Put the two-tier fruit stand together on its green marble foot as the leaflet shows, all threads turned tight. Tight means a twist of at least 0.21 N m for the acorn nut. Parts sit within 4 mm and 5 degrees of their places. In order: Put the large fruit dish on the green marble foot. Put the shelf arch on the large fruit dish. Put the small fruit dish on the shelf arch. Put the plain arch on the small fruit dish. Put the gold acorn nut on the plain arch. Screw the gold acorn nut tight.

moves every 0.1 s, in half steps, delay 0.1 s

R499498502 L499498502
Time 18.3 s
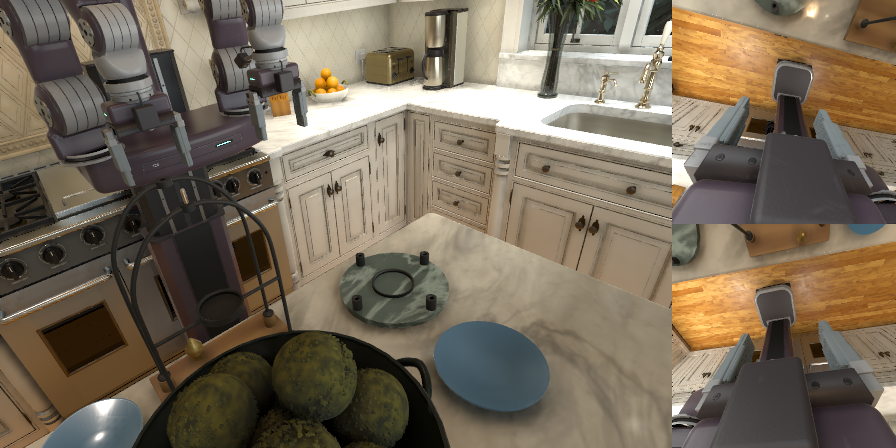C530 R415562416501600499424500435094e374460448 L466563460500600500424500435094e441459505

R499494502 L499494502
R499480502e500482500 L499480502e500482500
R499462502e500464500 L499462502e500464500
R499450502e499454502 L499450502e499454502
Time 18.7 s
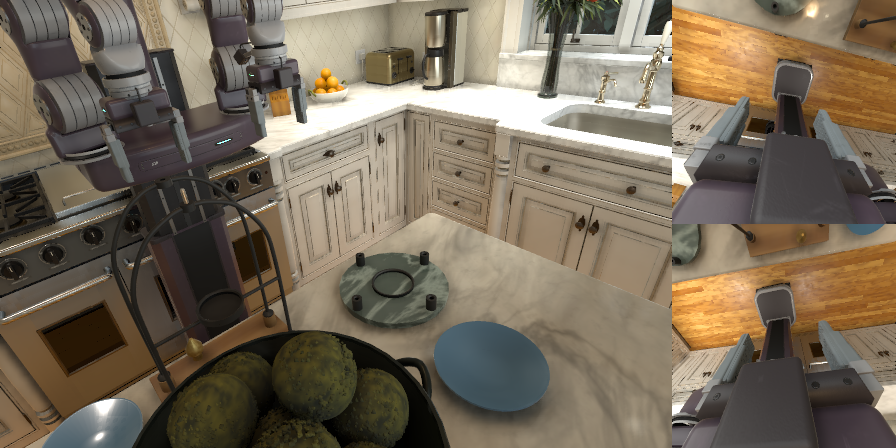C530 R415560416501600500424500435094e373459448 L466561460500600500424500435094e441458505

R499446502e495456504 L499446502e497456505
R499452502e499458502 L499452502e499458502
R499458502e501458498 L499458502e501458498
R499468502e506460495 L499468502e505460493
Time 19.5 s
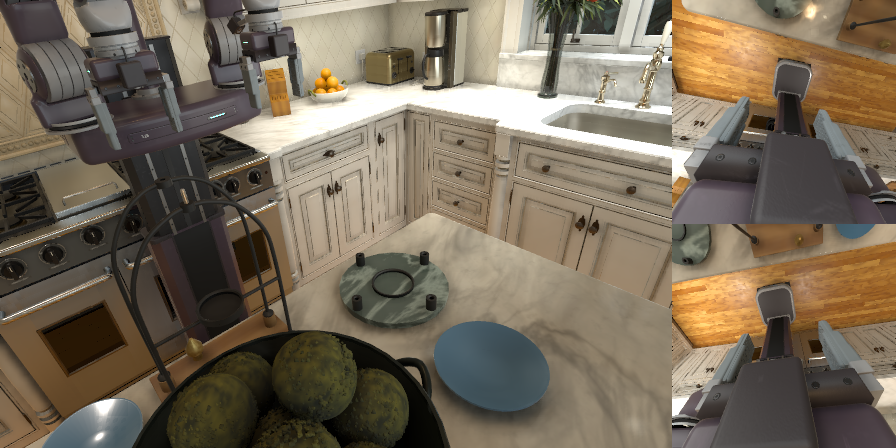C530 R415546415501600500424500435094e374444448 L466546459500600500424500434094e441443504

hold
hold
B503504500
R499498502 B509511499
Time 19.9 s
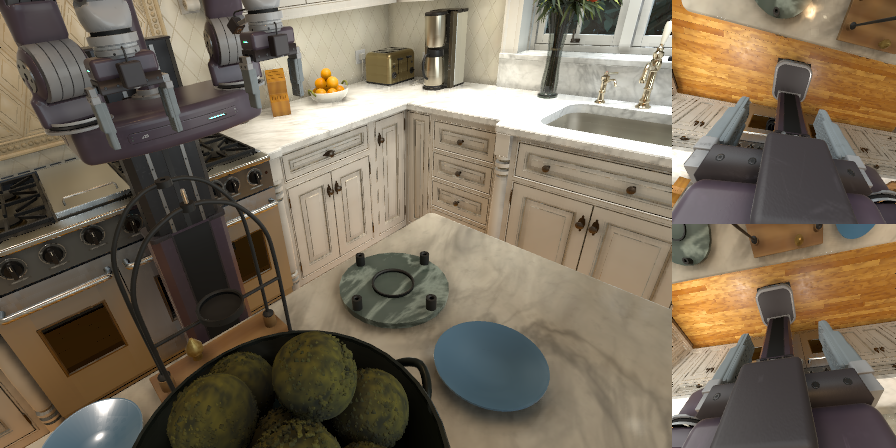C530 R415546416501600499424500435094e374444448 L466546460500600500424500434094e441443504

B516520498
B523529498
B529537498
B534544498
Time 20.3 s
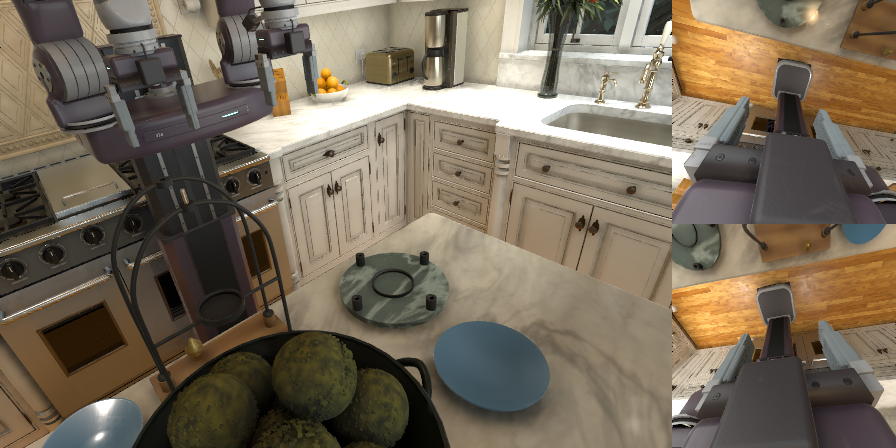C530 R426546416501600499424500435094e383444448 L477546460501600500424500435094e451443505

L507500500 B538549497
B540552496
B542553496
B541552497
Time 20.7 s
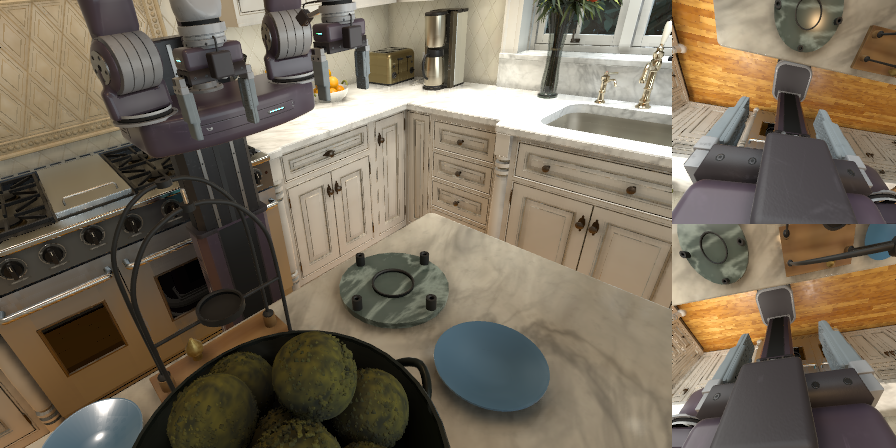C530 R453546417501600499423500436094e408444450 L504546460500600500424500436094e476443505

B540551497
B537547497
B532541497
B527534498
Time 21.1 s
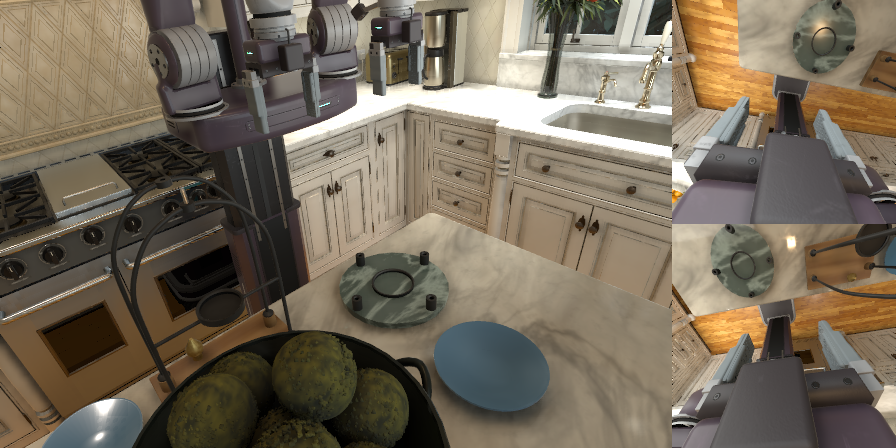C530 R476546417500600499423500437094e434444450 L528546460500600500423500436094e503443505

B521527498
B513518499
B506508500
hold
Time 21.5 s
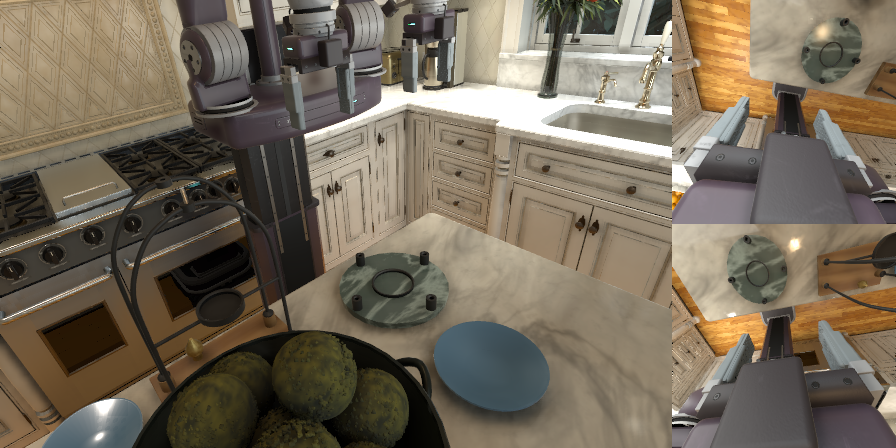C530 R491546418500600499422500437094e448444451 L543546460500600500423499437094e518443506

hold
hold
hold
hold
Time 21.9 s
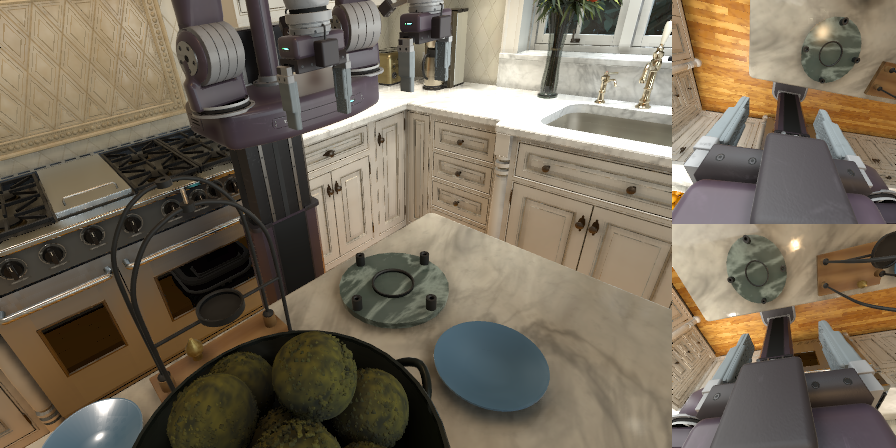C530 R490546417501600499422500437094e449444451 L541546460500600500423500437094e518443506

hold
hold
hold
hold
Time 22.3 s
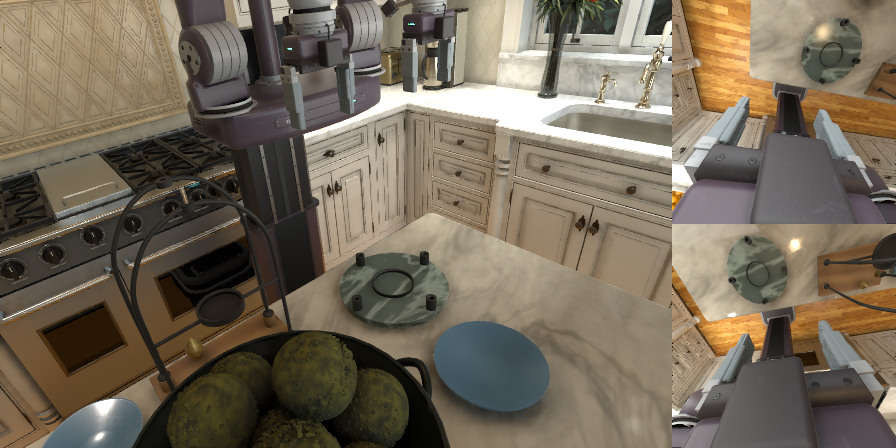C530 R491546417500600499422500437094e450444451 L543546460500600500423500437094e519443506

R492498495500506500460 L500510493497496498460
R487498487500514500460 L506526480492492497460
R482498476500524500462 L510544466487488494460
R476496468498530499500 L513556454481484493464
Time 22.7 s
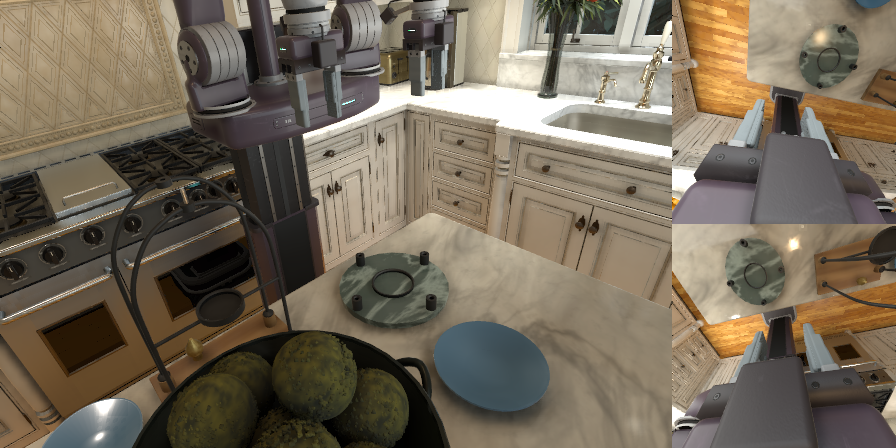C530 R489546416501600500419500441053e449444450 L543549458501600497425499434054e520443503

R472496463498534499500 L513566447478480493500
R467496462500536500500 L514570445477478492500
R467496462500536500500 L514570445475478494500
R468496461497536501500 L514570445473478494500
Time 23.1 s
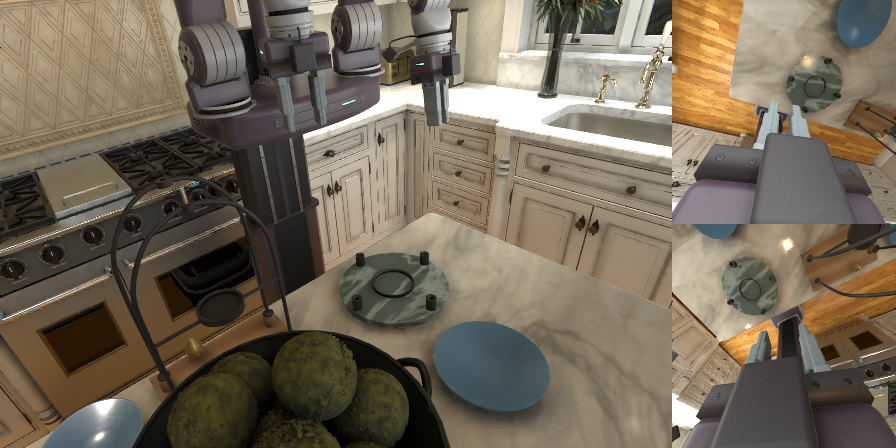C530 R484545408501600500408501462042e448444449 L546562447507599485434493425018e525449491

R468496461497536501500 L514568445473478494500
R467496459497536501500 L513566447473478497500
R467496459497538501500 L513568447473478497500
R467496459497536501500 L511568445472478499500
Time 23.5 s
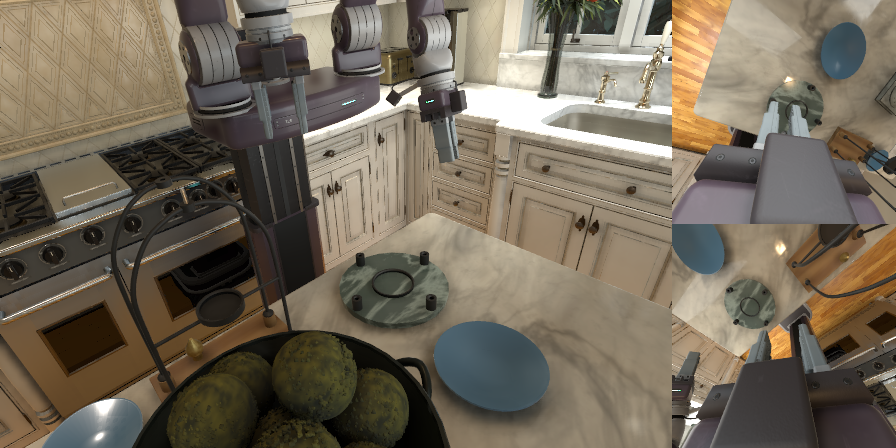C530 R477545400502600499401502487042e447444446 L550577435514594470446481418018e530459477

R464496460499536502500 L513566447473480502500
R463494457500536500500 L513566447472480503500
R463494457498538499500 L513568447472482506500
R463496457497538501500 L511570445472484510500
